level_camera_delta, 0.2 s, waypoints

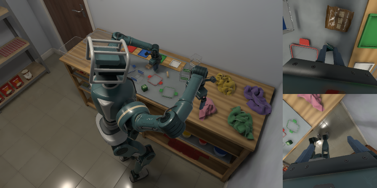R 212 886 650, 0 100 0, 47 0 -88, 110. L 22 1206 1241, 0 100 0, 69 0 72, 23. Base. Camera 1254, -7 78 62, 100 9 0

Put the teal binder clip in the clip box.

R500500500 L487460506500499499498 B500500500
